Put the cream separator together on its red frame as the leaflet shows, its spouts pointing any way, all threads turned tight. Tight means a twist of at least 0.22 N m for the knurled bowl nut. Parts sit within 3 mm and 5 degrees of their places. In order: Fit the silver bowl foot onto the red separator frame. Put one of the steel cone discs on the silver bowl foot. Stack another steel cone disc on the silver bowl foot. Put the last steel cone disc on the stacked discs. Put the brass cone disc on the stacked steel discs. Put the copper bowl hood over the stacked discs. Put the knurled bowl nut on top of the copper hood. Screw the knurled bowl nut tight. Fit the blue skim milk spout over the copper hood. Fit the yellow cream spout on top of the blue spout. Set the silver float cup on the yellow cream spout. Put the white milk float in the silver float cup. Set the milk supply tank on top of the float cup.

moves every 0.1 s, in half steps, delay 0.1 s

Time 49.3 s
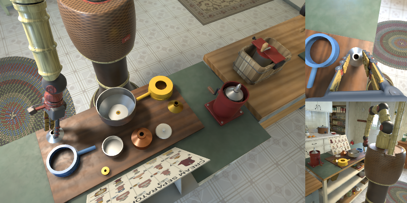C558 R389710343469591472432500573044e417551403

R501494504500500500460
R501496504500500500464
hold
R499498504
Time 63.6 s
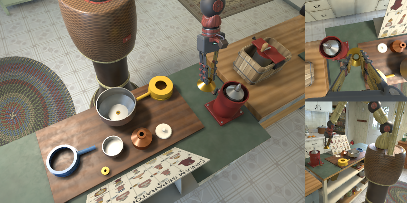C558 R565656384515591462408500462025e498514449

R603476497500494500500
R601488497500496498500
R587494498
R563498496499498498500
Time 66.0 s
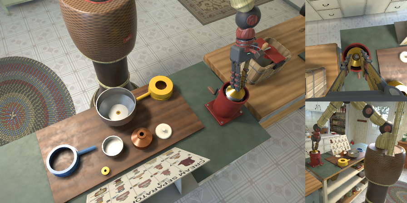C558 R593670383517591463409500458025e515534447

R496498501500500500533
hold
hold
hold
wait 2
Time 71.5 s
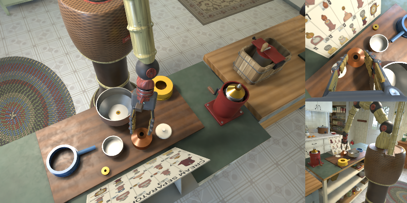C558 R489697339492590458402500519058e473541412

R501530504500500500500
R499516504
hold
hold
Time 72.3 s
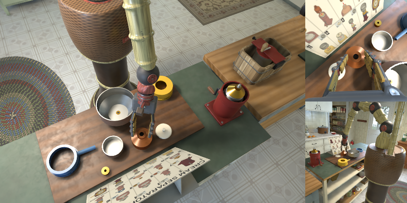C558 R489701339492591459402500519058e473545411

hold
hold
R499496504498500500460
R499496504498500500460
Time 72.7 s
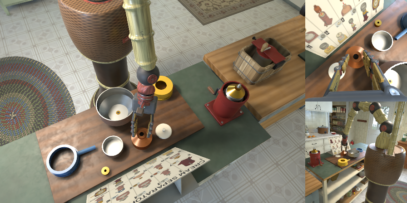C558 R489701339492590458402500519039e473545411

R499496504500500500460
hold
hold
R499492504
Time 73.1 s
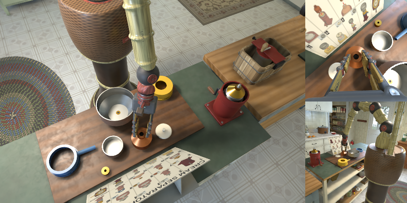C558 R489701339492591459402500519039e473545411

R503474505
R508452508498498500500
R529430517500492500500
R551418526500488500500
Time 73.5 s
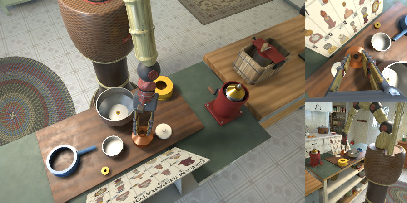C558 R492692340493591458401500517039e474537414

R570420533500484500500
R582430538500482500500
R585436538500480500500
R587438539500478500500
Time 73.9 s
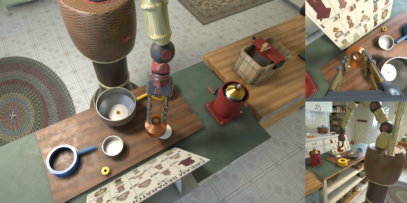C558 R509677348498590457400500504039e479525423

R587440539500478500500
R589440541500478500500
R589440541500478498500
R589440541500478498500
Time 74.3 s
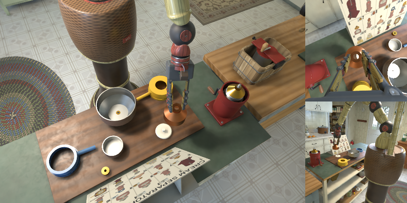C558 R531663357506590458401500485039e485517433

R589440541500478498500
R589442541500478500500
R589444539500480500500
R591448540500480498500
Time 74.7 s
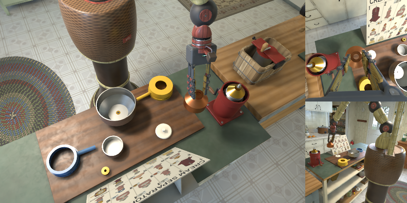C558 R548652364511590459404499472039e489512441

R595456543500482498500
R597464541500486498500
R597474541500488500500
R597482541500490500500
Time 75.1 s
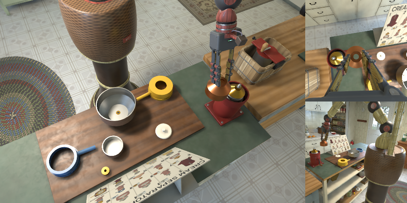C558 R570645374516591461408499461039e496512448

R597490543500494498500
R589496541499496498500
R569498530
R546498521
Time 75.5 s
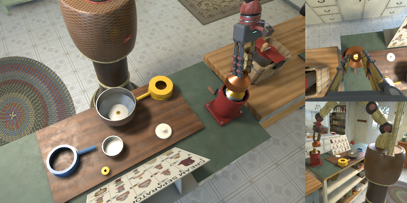C558 R590645382517590461409499458039e505518452

R520498511
R501496502
hold
hold
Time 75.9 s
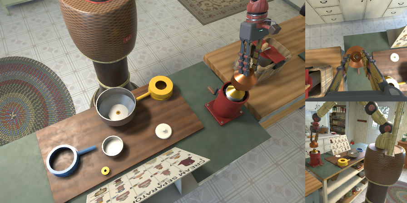C558 R593645384518590461409500458039e507519453

hold
hold
R498496500
R497496497
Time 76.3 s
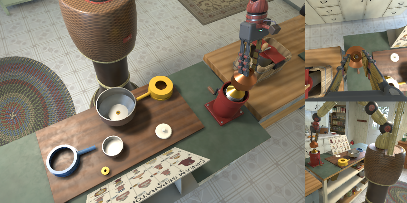C558 R593645384518590461409500458039e507519453

hold
hold
hold
hold
R496514501
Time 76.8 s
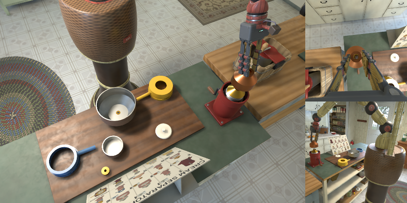C558 R593645383518590461409500458039e507519452

R493534503
R493548503
R496550499
R496552501
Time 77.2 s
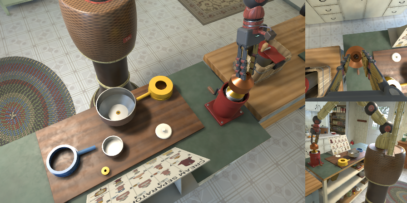C558 R593653383518590461409500458039e510525451

R494552501
R496542501
R493536503
R496524501
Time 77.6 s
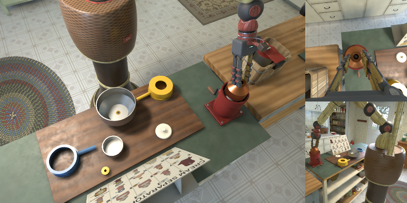C558 R592665383517590461409499458039e514531449

R496516501
R496506501
R496500501
hold
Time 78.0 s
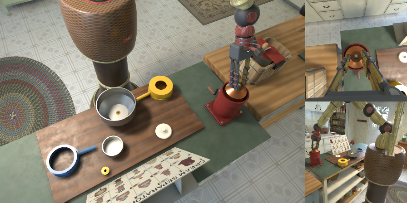C558 R592669383518590461409500458038e515532448

hold
R496498499502500500514
hold
hold
hold
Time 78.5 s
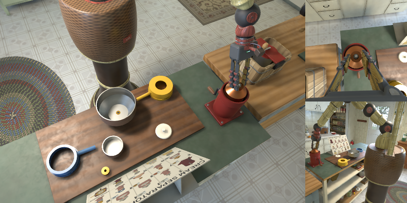C558 R592669383517591462409500458043e515533448

hold
hold
hold
hold
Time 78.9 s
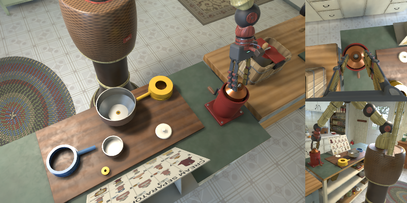C558 R592669383517591462409500458053e515533448

hold
R498494501
R498484501
R496466501
R489446495
R474430488502504499500
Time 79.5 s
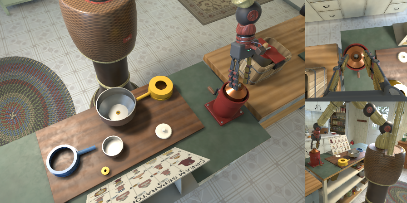C558 R592664383517591462409500458053e512528449

R451436474504508499500
R426462458506512499500
R409490448508516500500
R406508445508516500500
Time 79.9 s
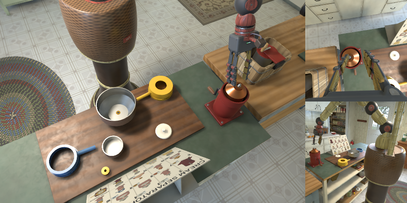C558 R578654375515592464406502466053e503521445

R406518447508516502500
R409524450508516502500
R409528452508516500500
R407532451508516500500
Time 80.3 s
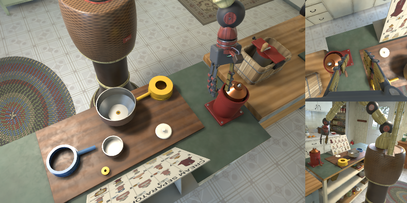C558 R558660364511594469403504478053e495521436

R407532449508516502500
R409532450508516502500
R409530450508516500500
R409530450508518500500
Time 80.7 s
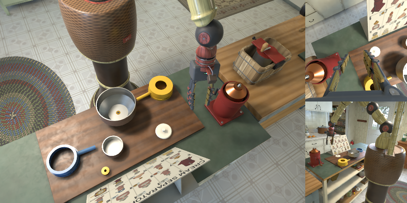C558 R541667354508596473401505489053e488524426

R409530450506516499500
R411532452506516501500
R411530452508516502500
R411530452508516500500
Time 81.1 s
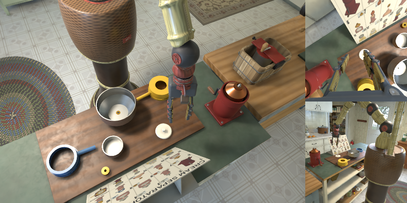C558 R521674342505598478400505501053e479530415

R410530452506516499500
R410530452506516501500
R411530452508516502500
R412530455508516502500
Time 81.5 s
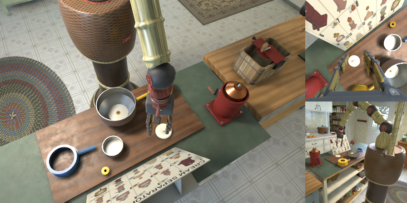C558 R499683329502599485401505515053e469537405

R412532453506516501500
R412530453506516499500
R412530453506516499500
R412530453506516501500
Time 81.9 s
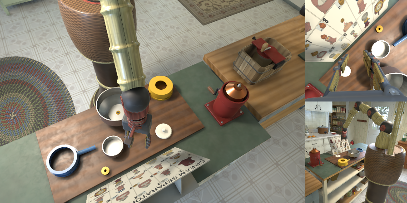C558 R479691318501600491404504528053e459548396

R412530455506516501500
R412530453506516501500
R414534455506514499500
R419540459506514499500
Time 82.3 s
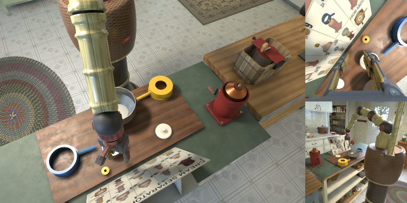C558 R460699307501600498408501539053e448562389

R438542467504512501500
R465542484501506502500
R487528495500502502500
R498508501
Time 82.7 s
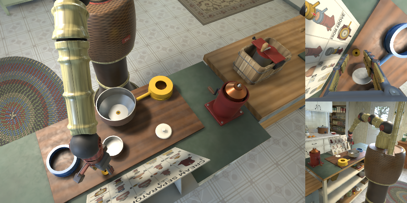C558 R451708302500600501410500544053e443575385

hold
R499496506
hold
hold
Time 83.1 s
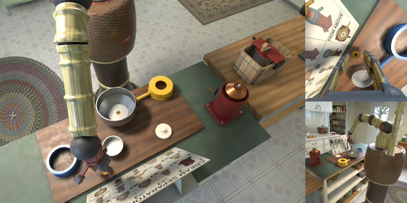C558 R450708302500600500410500544053e443575385

R501496502
R503494505
hold
hold
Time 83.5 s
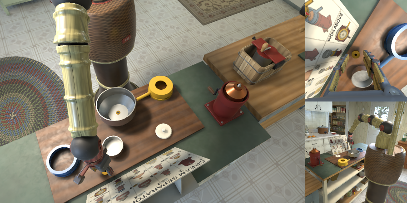C558 R451708302500600500410500544053e443574385

hold
R501512504500500500495
R503528505
R503534507
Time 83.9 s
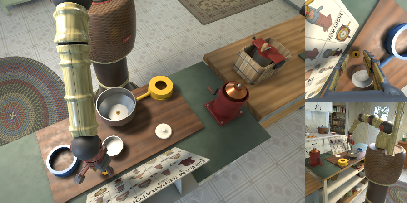C558 R451710302500600500410500544053e443578385

R501526504
R499512504
hold
hold
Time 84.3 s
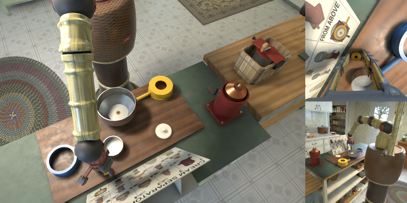C558 R451716302500600501410499544048e443581384

hold
hold
hold
R500496502500500500460
R500496502500500500460
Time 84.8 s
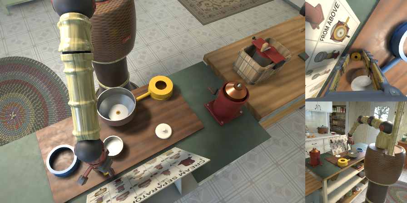C558 R451716302500600500410500544048e443581384

R499496504498500500460
hold
R499494504500500500460
R501496504500500500460
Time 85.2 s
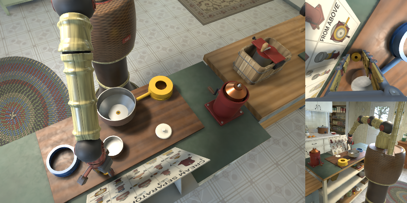C558 R451716302500600500410500544037e443581384

R501496504
hold
R499496504
hold
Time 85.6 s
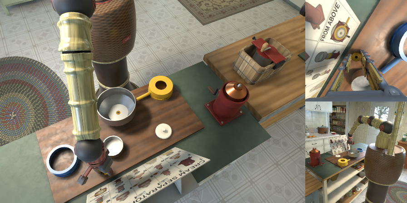C558 R451716302500600500410500544031e443580384

R501484504
R503464505
R514438511500496500500
R534418522500492500500
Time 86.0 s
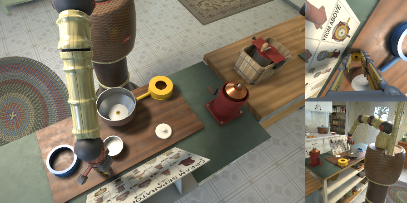C558 R452711302500600500410500544031e444574385

R556414534502488500500
R572424542502482500500
R581438548502480500500
R587446551500478500500
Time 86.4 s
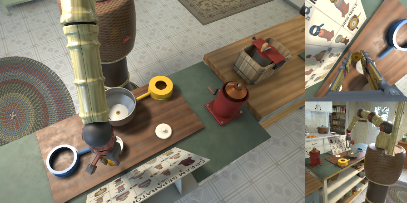C558 R467693311500600500405500532031e452557391

R589454552500478498500
R590458554502478499500
R590460554502478500500
R592462554500478500500
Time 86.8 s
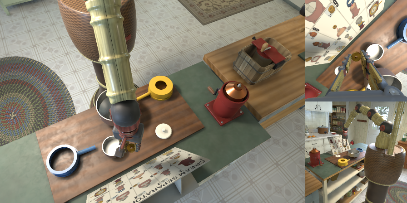C558 R487685322499600500401499516031e463546398

R592462554500478498500
R592460554502478499500
R591460552502478499500
R591462552500478500500
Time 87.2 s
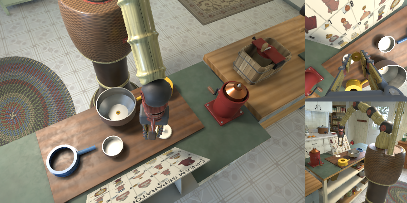C558 R505678332500600500400500501031e474539406

R590462554500478500500
R592462554500476498500
R590462554500476498500
R590462554500478498500
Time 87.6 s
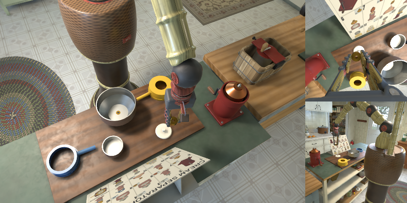C558 R525671343500600500401500483031e484534415

R590462554502478500500
R592462552502478500500
R592464552500480498500
R592468554500480498500
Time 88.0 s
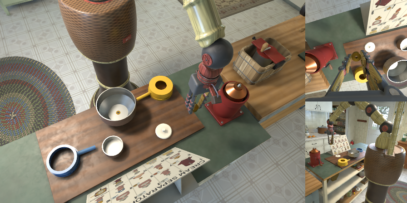C558 R548663356499600500406499465031e493533423

R592472556500482498500
R592478556500484500500
R592484554500488500500
R594488555500490498500
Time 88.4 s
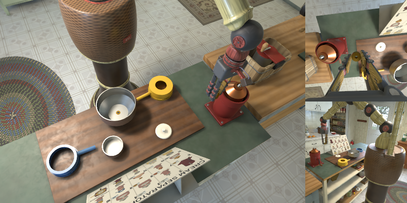C558 R569658368499600500411499454031e503535430

R592494552500492498500
R589500552
R575502546500498498500
R556502534
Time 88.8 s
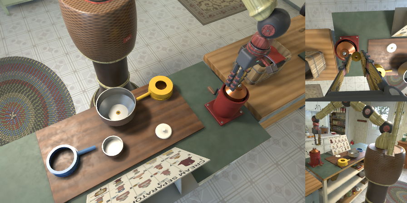C558 R587658378499600500413499451031e513542436

R530500519
R509498506
R498496501
hold
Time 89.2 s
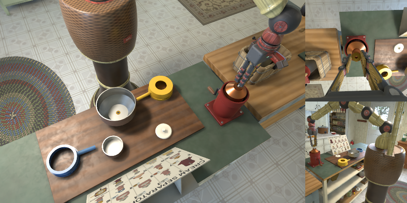C558 R594659382500600500413500451031e515544437

hold
hold
hold
R494496499
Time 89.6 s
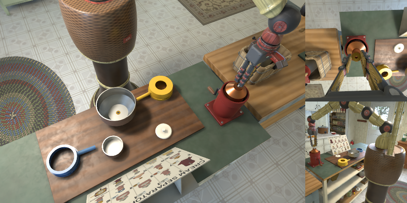C558 R594659382500600500413500451031e515544437

hold
hold
hold
hold
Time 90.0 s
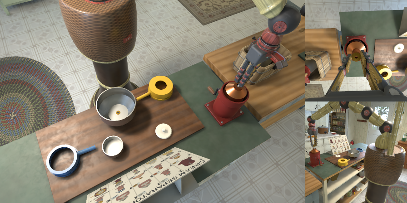C558 R593659382500600500413500451031e515544437

R496508501
R496520501
R496522501
R496514499500504500500
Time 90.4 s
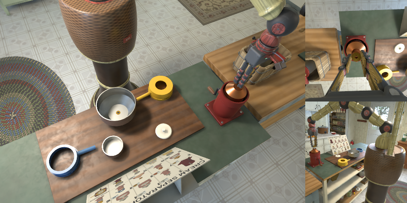C558 R593663382500600500413500451031e516546436

R496506499500526500500
R496500501499552498500
R496496499498576500500
R496496499500594500500
